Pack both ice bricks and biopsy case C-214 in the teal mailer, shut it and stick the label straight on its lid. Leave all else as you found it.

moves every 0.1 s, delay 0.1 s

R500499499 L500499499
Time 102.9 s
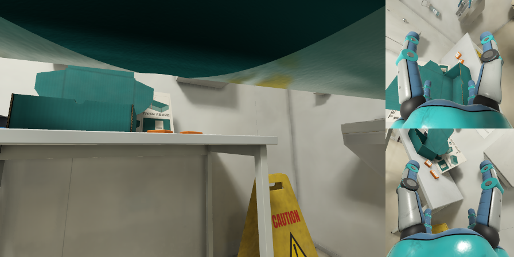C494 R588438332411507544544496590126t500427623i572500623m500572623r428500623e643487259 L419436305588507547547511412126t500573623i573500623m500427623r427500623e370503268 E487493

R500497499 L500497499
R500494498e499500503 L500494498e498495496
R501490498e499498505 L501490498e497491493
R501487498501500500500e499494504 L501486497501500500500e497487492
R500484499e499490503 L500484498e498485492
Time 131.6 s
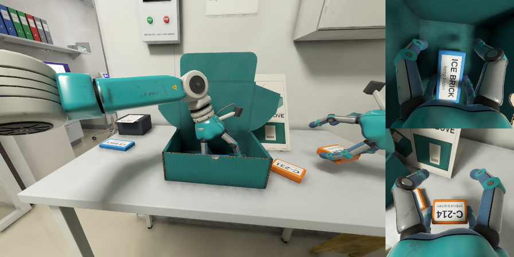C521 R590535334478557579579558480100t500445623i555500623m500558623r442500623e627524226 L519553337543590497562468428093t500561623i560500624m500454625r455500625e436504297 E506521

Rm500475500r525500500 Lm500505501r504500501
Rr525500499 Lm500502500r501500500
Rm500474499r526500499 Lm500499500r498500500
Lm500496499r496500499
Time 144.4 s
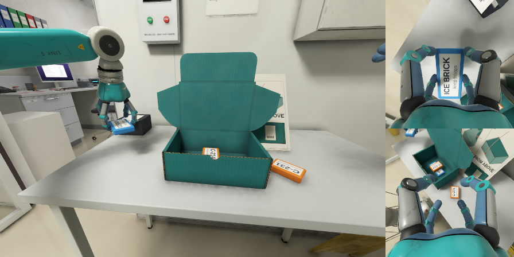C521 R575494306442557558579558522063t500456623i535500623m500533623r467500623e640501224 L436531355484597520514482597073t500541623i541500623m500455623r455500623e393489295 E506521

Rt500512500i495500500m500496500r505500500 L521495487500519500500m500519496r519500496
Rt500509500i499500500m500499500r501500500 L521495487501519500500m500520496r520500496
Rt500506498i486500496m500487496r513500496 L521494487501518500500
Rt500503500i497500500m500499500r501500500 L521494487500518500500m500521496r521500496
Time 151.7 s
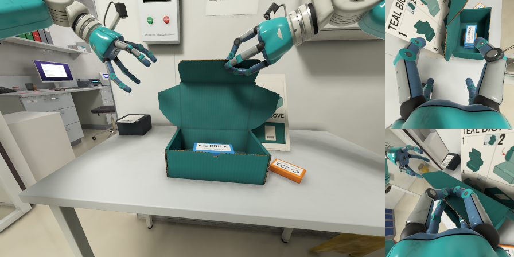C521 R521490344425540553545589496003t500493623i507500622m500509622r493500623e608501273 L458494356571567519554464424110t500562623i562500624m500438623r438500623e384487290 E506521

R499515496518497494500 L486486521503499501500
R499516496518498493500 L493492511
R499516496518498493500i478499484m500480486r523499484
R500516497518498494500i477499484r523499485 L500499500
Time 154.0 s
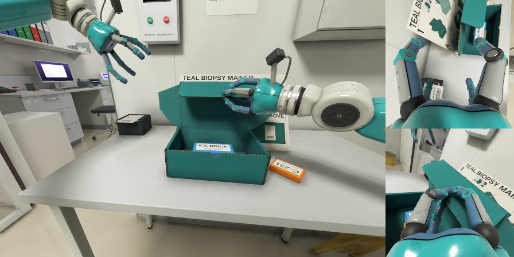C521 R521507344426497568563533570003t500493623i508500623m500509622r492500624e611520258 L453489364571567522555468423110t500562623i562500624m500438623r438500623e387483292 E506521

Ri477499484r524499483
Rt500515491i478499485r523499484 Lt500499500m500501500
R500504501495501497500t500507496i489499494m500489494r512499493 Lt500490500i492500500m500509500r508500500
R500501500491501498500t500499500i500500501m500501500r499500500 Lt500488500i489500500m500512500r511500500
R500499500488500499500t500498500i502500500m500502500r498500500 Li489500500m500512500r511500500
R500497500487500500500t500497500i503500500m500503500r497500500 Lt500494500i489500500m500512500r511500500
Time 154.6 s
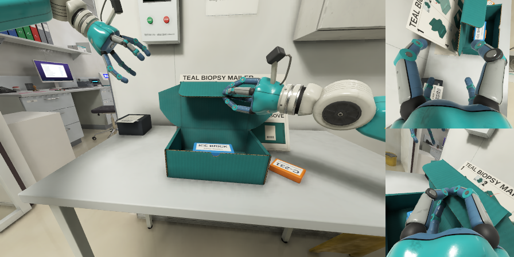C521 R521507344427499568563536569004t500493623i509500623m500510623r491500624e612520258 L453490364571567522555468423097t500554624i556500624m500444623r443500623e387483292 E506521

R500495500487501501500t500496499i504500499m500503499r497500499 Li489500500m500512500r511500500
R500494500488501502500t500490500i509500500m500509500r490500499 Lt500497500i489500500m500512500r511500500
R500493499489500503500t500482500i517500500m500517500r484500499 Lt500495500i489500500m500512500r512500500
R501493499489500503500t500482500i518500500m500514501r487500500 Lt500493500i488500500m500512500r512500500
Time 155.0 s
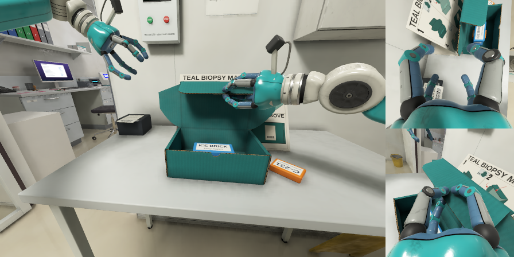C521 R521506343427508567562548562011t500489622i512500623m500513622r488500624e612517259 L453490364571567522555468423079t500549624i545500624m500456623r454500623e387483292 E506521

R500492499490501503500t500485499i516500499m500507500 Lt500491500i487500500m500512500r512500500
R499492498490501503500t500491499i505500500m500501500r497500500 Lt500489500i487500500m500511500r513500500
R499491498490500503500t500496500i498500501m500499500 L502501499t500488500i494500500m500505500r506500500
R500491499490500503500t500499501i495500501 L504504499t500487500i495500500m500504500r506500500
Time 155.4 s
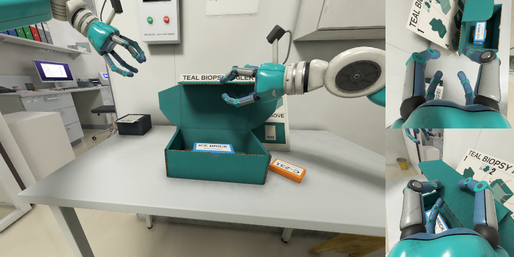C521 R521503343426514566560560553043t500470622i530500622m500526623r475500623e612515261 L453490364571567522555468423058t500541624i532500624m500469623r467500624e387483292 E506521

R500492499490501503500t500502501 L506506499t500497499i494500498m500505499r506500498
R500492498490501503500t500504501 L506507499t500493497i485500495m500514495r515500495
R499489495489501503500t500505501 L507507499t500496499i495500499m500504499r504500499
R499486490487501504500t500505500 L507507500500499500500t500490498i491500497m500509497r509500497
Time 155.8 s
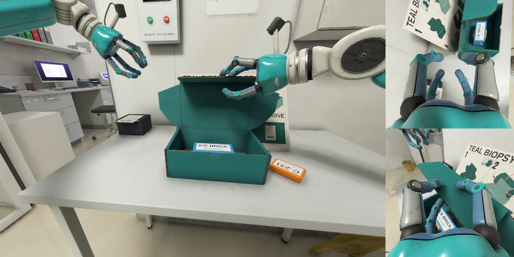C521 R521500343426522564557571542044t500468623i526500623m500525623r475500623e612513263 L455492364571567522555467423038t500529623i522500622m500477622r478500622e388484292 E506521

R499485487487501504500t500505500 L506506499t500500501i507500502m500493502r493500502
R499486485489501503500 L506506499t500501501
R498486485491501503500 L506507499
R498486485492501503500 L506507499
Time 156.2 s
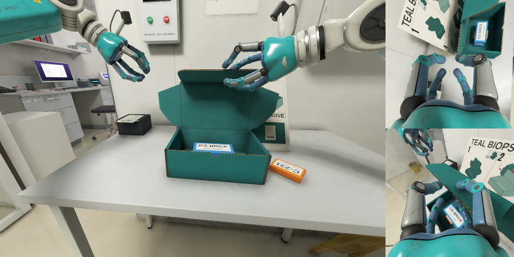C521 R521495338425529560553580527038t500474623i526500623m500525623r475500623e612510265 L458496364570567523556467424032t500524622i521500622m500479622r479500622e389486293 E506521

R501486482495500501500 L506507499
R505486477498499498500 L506507499m500499501
R517488479501496494500 L507506499
R530490487502493490500 L506506499
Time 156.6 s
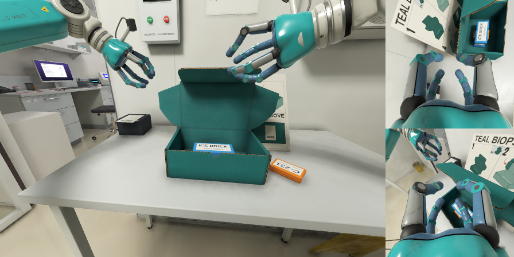C521 R522490330425533558552583520037t500475623i526500623m500525623r475500623e615507265 L461500364570567523556467424037t500525623i525500623m500475623r475500623e390488293 E506521

R540493496502491488500 L506507499
R544495503503490486500 L506507499
R545500509504491485500 L506507500
R544505514504492485500 L507507500
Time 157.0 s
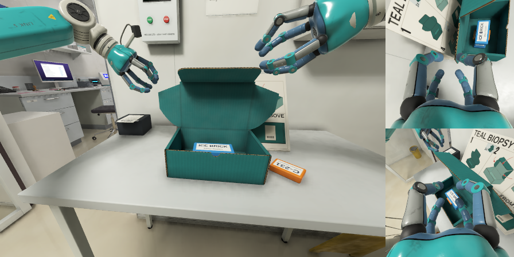C521 R537487328426544550563572530037t500475623i526500623m500525623r475500623e626497259 L464503364570567523556467424038t500525623i525500623m500474623r475500623e391490293 E506521

R541509521505491485500 L505505499
R538511528506491486500
R534511533506491486500
R531509535506490487500
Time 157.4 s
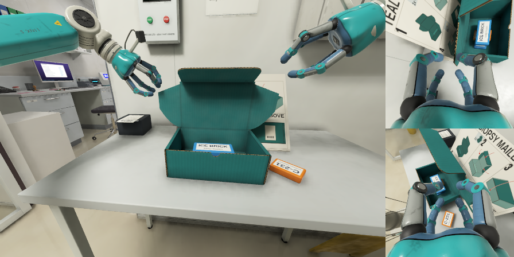C521 R555491337430556545572555543037t500475623i526500623m500525623r475500623e628492258 L466506364570567523556467424038t500525623i525500623m500474623r475500623e392491293 E506521

R522511534505489488500
R511518531504490489500
R500521522503493492500
R492520511
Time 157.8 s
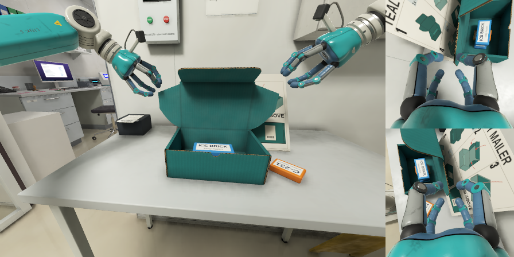C521 R565498351435565539572538557037t500475623i526500623m500525623r475500623e621489266 L466506364570567523556467424038t500525623i525500623m500474623r475500623e392491293 E506521

R491514504
R496506500500500499500
hold
hold
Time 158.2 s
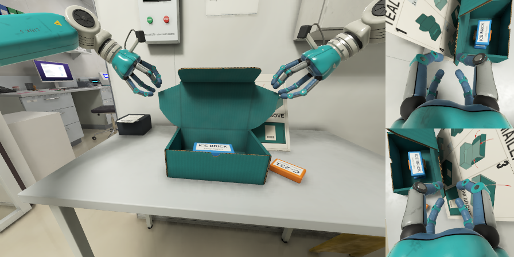C521 R562505355436567538572535560037t500475623i526500623m500525623r475500623e618491269 L466506364570567523556467424038t500525623i525500623m500474623r475500623e392491293 E506521

R499498499
hold
hold
R499498499 L500498498
hold
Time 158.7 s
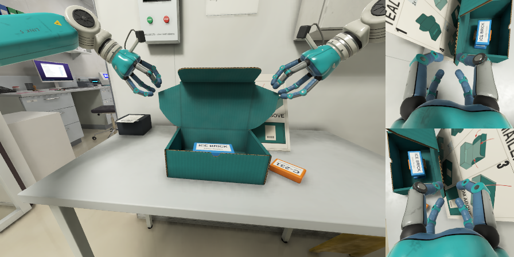C521 R562505355436567538572535560037t500475623i526500623m500525623r475500623e618491269 L466506364570567523556467424038t500525623i525500623m500474623r475500623e392491293 E506521

hold
Rt500501500i499500500r501500500 L501499499m500501499
R497503496501501501500t500505500i495500500m500495500r505500500 L504502498501500500500t500496500i496500500m500506499r504500500
R494508494 L508506496m500505500e503509499
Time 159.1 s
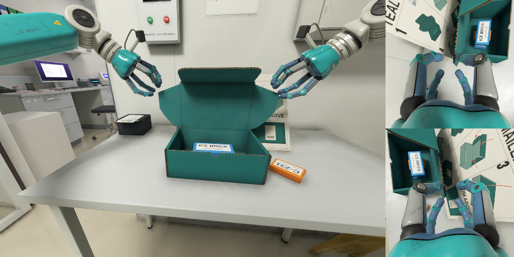C521 R562504355436567538572535560037t500475623i525500623m500525623r475500623e618491269 L466506364570567523556468424037t500525623i525500623m500475623r475500623e392491293 E506521

R494510494500501500500t500505500i495500500r505500500 L509508496t500496500i496500500
R494508497t500505500i495500500m500495500r505500500 L509507497501501499500t500496500i496500500m500504500r504500500
R493507499t500505500i495500500m500495500r505500500 L507507498t500496500i496500500m500505500r504500500
R494507500t500505500i495500500m500495500r505500500 L506506498500500500500t500496500i496500500m500505500
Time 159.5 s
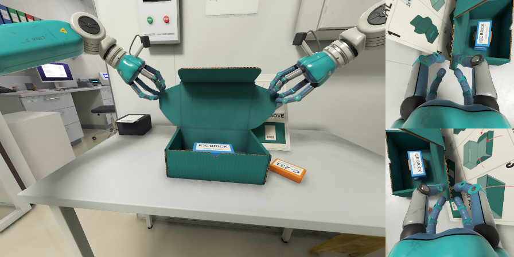C521 R559509353436567539573535559025t500482623i520500623m500520623r481500623e618494268 L470509363571566523555468423027t500520623i520500623m500480623r479500623e393494293 E506521

R496504500t500505500i494500500m500495500r505500500 L506505498t500496500i496500500m500505500r504500500
Rt500505500i494500500m500495500r505500500 L505505498t500496500i496500500m500505500r504500500
Rt500505500i494500500m500495500r505500500 L503503498t500496500i495500500m500505500r504500500
Rt500505500i494500500m500495500r506500500 Lt500496500i495500500m500505500r504500500
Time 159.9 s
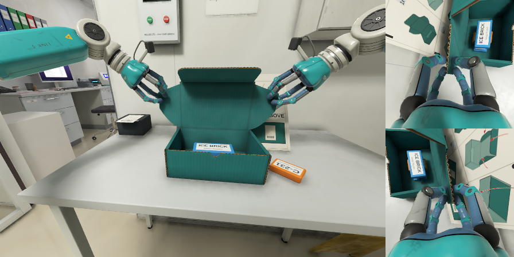C521 R558511353436567539573535559015t500487623i514500624m500515623r485500623e617495268 L472512363571567523555468423018t500516623i516500623m500485623r483500623e394496293 E506521

Rt500505500i494500500m500495500r506500500 Lt500496500i495500500m500505500r504500500
R500498498500501501500t500501500i498500500m500494500r506500500 L499499498500499500500t500496500i495500500m500506500r504500500
R499498494497506503500t500500499i499500499m500499499r506500499 L499499494496494498500t500496500i495500500m500506500r504500500
R498499490494511505500t500505497i491500495m500493496r507500496 L499499490493489497500t500495500i494500499m500506499r505500500
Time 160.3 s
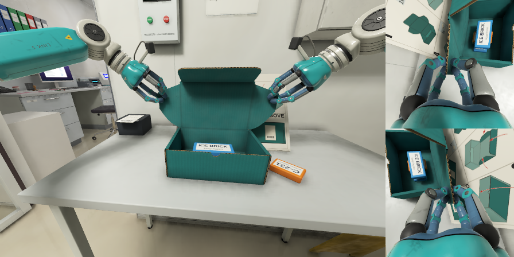C521 R558511353436566539573536559008t500491624i511500625m500512624r490500624e618495268 L472513362571567524556468423008t500511623i512500623m500490624r487500623e394496293 E506521

R496499488493513505500t500510494i485500491m500487492r512500492 L500498487492486496500t500501500i500500499m500501499r505500500
R495498488493514506500t500514493i481500489m500481489r516500489 L501498486491486495500t500501499r505500500
R494498488494514506500i483500490 L503499486491486495500t500495498i494500497m500509496r504500498
R493498488494514506500t500512494 L504498486492485495500t500490496i487500494m500516492r509500494
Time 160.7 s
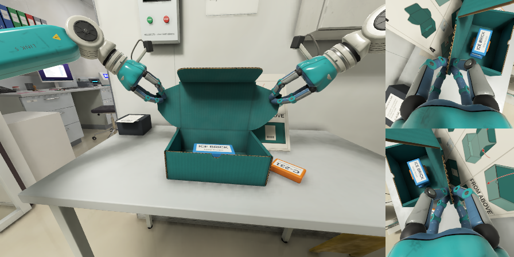C521 R557511349439566544579546541006t500492623i508500623m500511623r493500623e621496264 L472513358569566529567457439007t500511623i510500623m500490625r491500624e389498290 E506521

R491498489494514507500 L506499486492485495500t500487494i482500490m500522487r514500490
R489498489494514507500m500483490r514500491 L508499486491486494500t500488493m500522486
R488498490494514507500 L509499487492486494500
R488498492494513507500 L510499488492486494500i484500491m500520488
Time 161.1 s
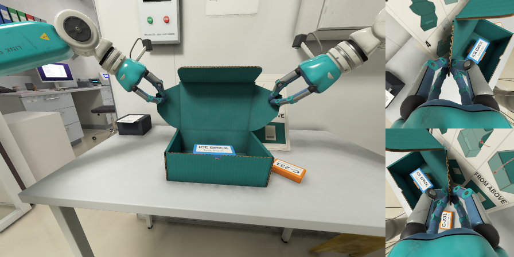C521 R553511344443564551580557516004t500492623i508500623m500509623r493500623e624497261 L474513352567565537574444464003t500508623i508500622m500492624r492500622e386499288 E506521

R487499493494513508500 L511499489492486494500
R486499494494514508500 L512499490492486493500
R485499494494513508500 L514499491492486493500
R485499495494513508500 L515500492492486493500
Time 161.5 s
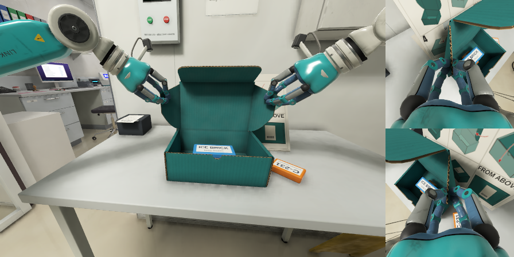C521 R549511342448563557575566494004t500491624i508500623m500509623r492500623e624499260 L477512349563564544575435487004t500509623i507500623m500492624r491500623e386501287 E506521

R484499496494513509500t500513492i485500491m500485491r517500489 L515500493492487492500
R484500497494512509500 L515501493492487492500i485500491r516500490
R483502495496511510500i483500490m500484491 L516502491493487491500i486500492
R482504492497511512500 L516505488493488489500
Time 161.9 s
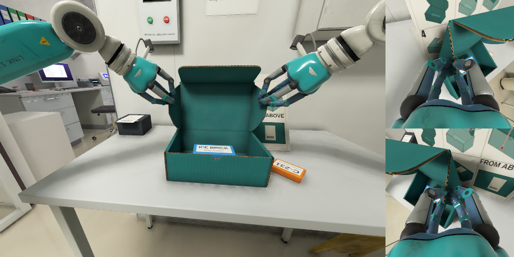C521 R545510341454562563564573475007t500489625i508500623m500509622r490500624e621501262 L482512347559562552568428510006t500511624i507500622m500492624r489500624e390505288 E506521

R482507490497510513500 L516508486493489487500i484500490
R482508490497509514500 L515509487494491486500
R487507494497505511500 L511508491495495489500
R491505497 L507506495
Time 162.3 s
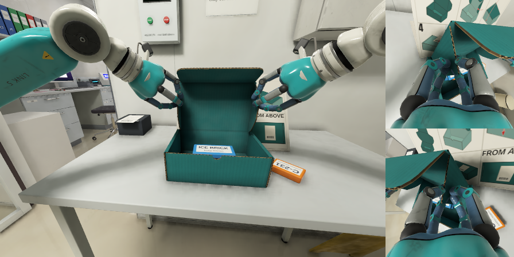C521 R541512338457557571548580465013t500484626i509500622m500510623r489500625e617508261 L486513343557557560555420524013t500517626i507500622m500491624r487500625e394512286 E506521

hold
hold
R494508493500495505500t500518491i485500493m500486492r517500489 L504509492498504495500t500481491i488500494m500518491r517500490
R493513488503494506500t500516492i488500495m500488494r515500491 L503514486501506493500t500483492i490500495m500515492r515500491
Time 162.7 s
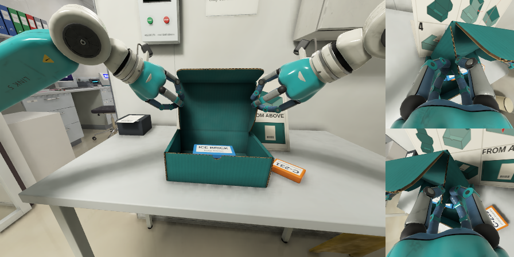C521 R540512338458556571548581465013t500484626i509500622m500510623r488500625e617510261 L486514343556556561554420524013t500518626i507500622m500491624r486500625e395513286 E506521

R494517485504494506500t500515493i489500496m500490495r514500493 L502518483503506493500t500484493i491500497m500514494r514500493
R494518487504493506500t500514494i490500496m500491496r512500493 L502519485503506493500t500485493i492500497m500513494r513500493
R495519488505493505500t500513494i490500497r512500494 L501520486503507494500i493500498m500512495r512500494
R496521489505493504500m500492497r511500494 L501522488503507495500t500485494m500511495
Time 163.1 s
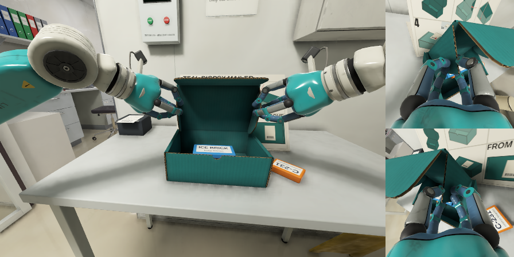C521 R540516333453549574547584474014t500484626i511500623m500511623r488500625e619516254 L485517338561548563552416515015t500519627i508500622m500490624r485500626e391520279 E506521

R496522491505493503500t500513494i490500497 L500523489504507496500i493500497m500510495r512500494
R497522493506492502500m500493497r511500494 L500523491505508496500r512500494
R498521493506492501500i489500496 L499522493505508497500t500485494m500510495r511500494
R498519493506493500500r510500494 L499520494505507498500
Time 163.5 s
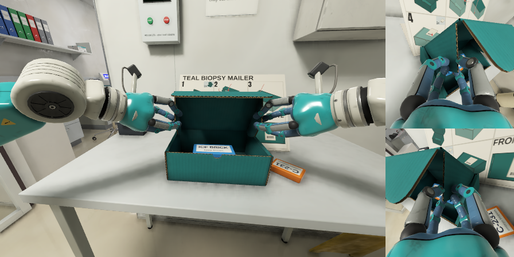C521 R540523328447538576549587490015t500483626i514500625m500512624r487500626e621522244 L484525332568538563550414499017t500520627i511500624m500489625r485500626e387526270 E506521

R498513496503495500500 L500514496502505498500
Rt500512495
R498504501498497502500r510500495 Lt500485494
Rm500492497 Lm501510496r511500495
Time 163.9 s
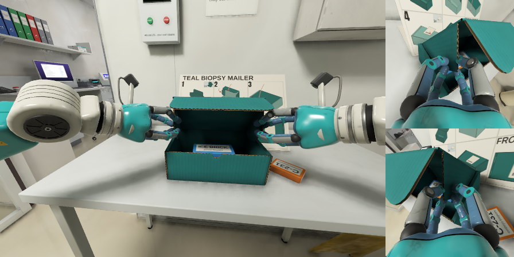C521 R540526326445534576550586497016t500484626i515500625m500512624r487500625e622524239 L484528331570534563550414492017t500520627i512500624m500489625r484500626e385528265 E506521

Lm501510496
Rt500509496i491500496m500494498r508500496
R498504500498497501500t500503499i497500499m500498499r503500499
R498504500499497500500t500499500i501500500m500501500r499500500 Lm501510496r510500495
R500504500499497499500t500498500i502500500m500503500r498500500 Lm501510496
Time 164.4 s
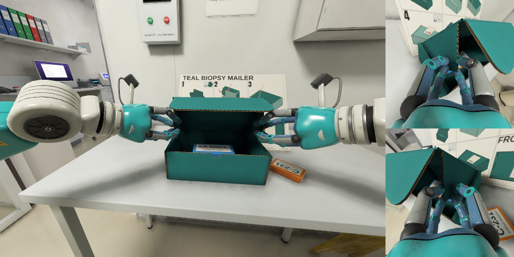C521 R540527326444534576550587498017t500482627i515500625m500512624r486500626e622524239 L484528331570534563550414492017t500520627i512500624m500489625r484500626e385528265 E506521

R501503501500497499500t500497499i503500500m500504500r497500499 Lm502510496
R501503501500497498500t500497499i504500499m500505500r496500499 Lm502510495
R501502500501497498500t500492497i510500498m500513500r489500498 Lm502510495
R501501500502498498500t500485496i518500497m500521499r483500498 Lm502510495
